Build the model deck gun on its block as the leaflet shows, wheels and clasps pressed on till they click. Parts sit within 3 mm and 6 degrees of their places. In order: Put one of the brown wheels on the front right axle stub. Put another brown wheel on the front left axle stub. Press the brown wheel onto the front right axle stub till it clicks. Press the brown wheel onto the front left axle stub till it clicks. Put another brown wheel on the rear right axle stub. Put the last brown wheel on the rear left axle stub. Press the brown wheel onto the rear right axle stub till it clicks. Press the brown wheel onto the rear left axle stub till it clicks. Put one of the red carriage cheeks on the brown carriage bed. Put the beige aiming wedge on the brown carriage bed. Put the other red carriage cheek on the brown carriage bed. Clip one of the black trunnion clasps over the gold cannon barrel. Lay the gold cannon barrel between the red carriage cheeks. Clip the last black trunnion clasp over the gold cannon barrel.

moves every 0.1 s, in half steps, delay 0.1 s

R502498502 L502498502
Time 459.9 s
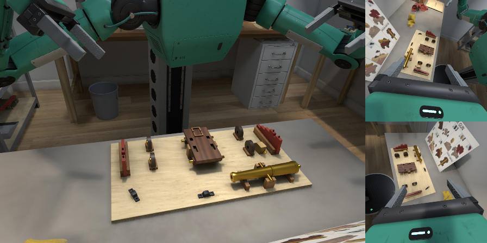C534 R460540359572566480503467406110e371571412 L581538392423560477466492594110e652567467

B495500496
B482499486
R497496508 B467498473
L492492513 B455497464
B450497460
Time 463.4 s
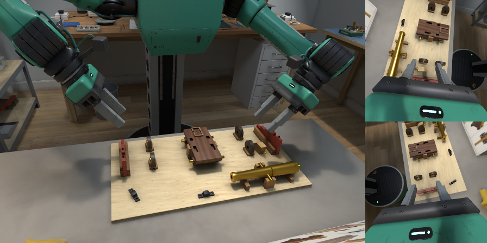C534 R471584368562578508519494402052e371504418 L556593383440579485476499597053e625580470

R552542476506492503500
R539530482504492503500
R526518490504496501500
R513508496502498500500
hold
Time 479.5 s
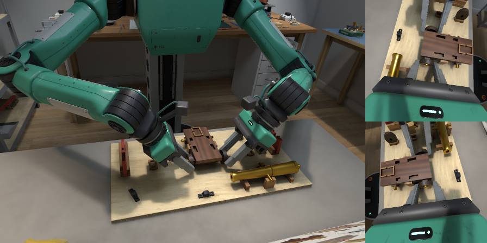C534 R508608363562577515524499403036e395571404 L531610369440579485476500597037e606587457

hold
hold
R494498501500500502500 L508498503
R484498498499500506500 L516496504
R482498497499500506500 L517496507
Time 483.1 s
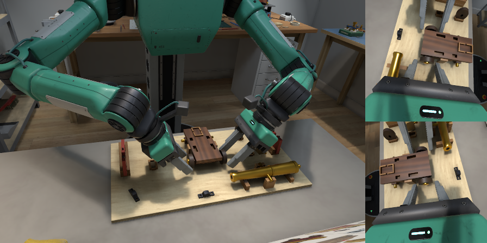C534 R507608362559580515524500403046e395570403 L531610369440579485476500597047e607586457

R502498502 L500498502
R502498502498500500460 L500498502500500500460
R502498502500500500460 L500498502500500500460
R500498502500500500460 L502498502500500500462
R500498502500500500490
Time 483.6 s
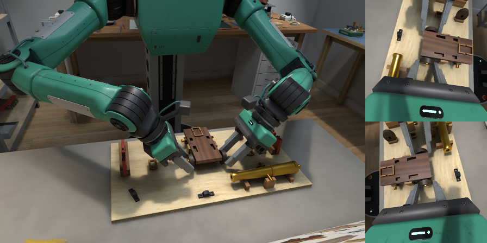C534 R508608362559580514524500403037e395570403 L531610369440579485476500597036e606586457

R500498502500500500490
R498498502500500500490 L504498503
R496498501 L506498503
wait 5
R494498501500500502510 L506498503500500500510
R494498501500500502505 L506498503500500500505
R498498502500500500500
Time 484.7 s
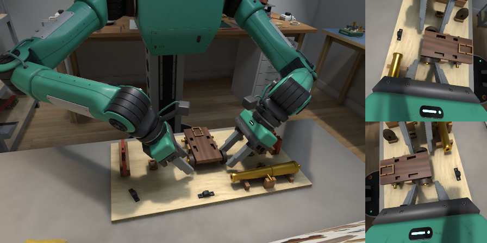C534 R507608362559580514524500403041e395570403 L532610369440579485476500597041e607586457

R502498502
R500496502 L502496502
R498492502 L504492503
R492484501 L509484505
R484478500 L515476508
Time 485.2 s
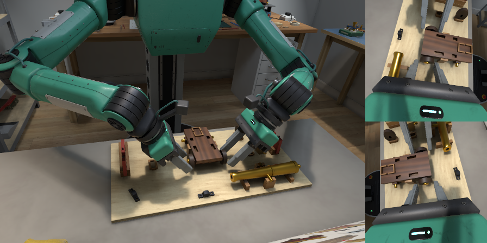C534 R506607362559579514524500403041e394569403 L533609370440579485476500597041e608586458

R475470504 L522470518
R466464513 L528464529
R452464525 L536464544
R442468537 L537470560500500498500e541502539
R434480546500500502511 L540482571500500498511
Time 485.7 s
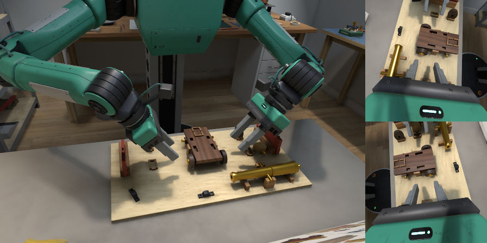C534 R494598367559580514524499403041e383564408 L541600379441579485476501597041e617584464

R430494550 L543496577
R432506546 L541508573502500498500
R441516541 L537518564
R454518533 L527520551
R470516524500500502500 L517516535
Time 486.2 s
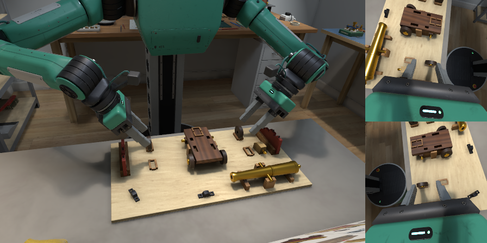C534 R477601378559580514524499403052e366561420 L550603397442580485476500597052e628586481

R484510514 L509510520
L505504507
hold
hold
hold
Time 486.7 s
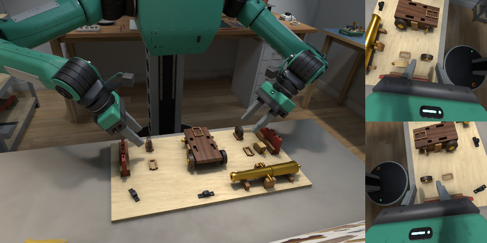C534 R475602380558580514523500403052e364561422 L552604400442580486476500597052e629586483

hold
R504504501 L496504501
R510512502500498500500 L490510500
R516520504 L484516500
R519522505 L482520499
R516520504 L484520500
R513516506 L488516498
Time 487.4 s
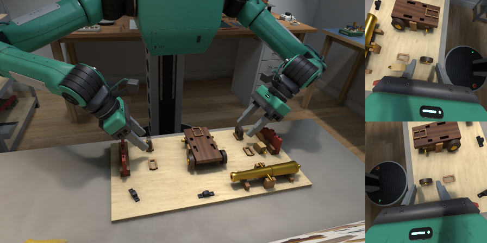C534 R479607380558580514524500403052e367564420 L548609399442580486476500597052e627589482

R509510505 L492510499
R506504503 L496504501
hold
hold
R500498502500500500460 L500498502500500498460
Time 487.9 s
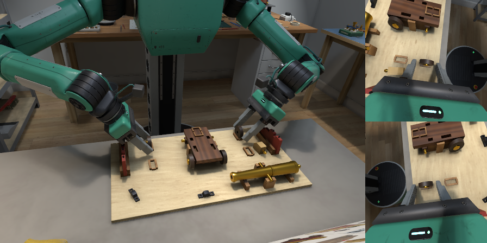C534 R480609380558580514524500403052e368565420 L547611399442580486476500597052e626590482

R500498502500500500460 L500498502500500498460
R500498500500500500460 L500498502500500500460
R500498502500500500490 L500500502500500500463
R500498502500500500490
R500498502500500500490
hold
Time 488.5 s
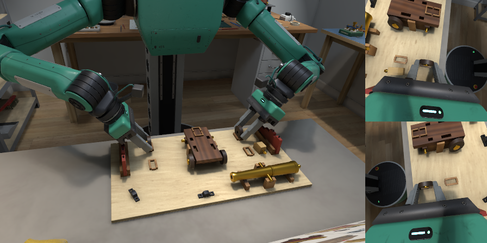C534 R480609380558580515524500403037e368565420 L546611399442580486476500597037e626590482

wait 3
R500494500 L502496502
R502488500 L500490502
R506476503 L496476499
R512466504 L490466496
R524460504 L477460492
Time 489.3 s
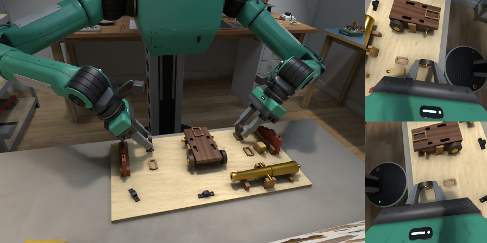C534 R481605380558580514524500403037e369564419 L545607398442580486476500597037e626588479

R538460504 L466460487
R552474506e535500469 L454474481
R558494507 L450494480500502502500
R554518506 L452518482
R545534507500502498500 L458534483498500500500
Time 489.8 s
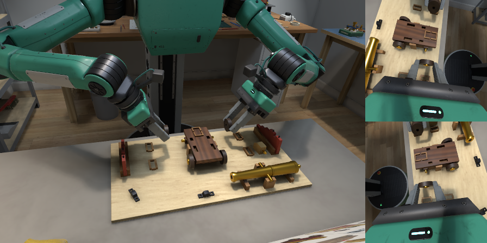C534 R495601382557581515525500403037e378565412 L534603393442580487477499597037e619588470

R533536507 L469536489
R519530505 L483530495
R510518504 L492518499
R506506503 L498506500
L500500502
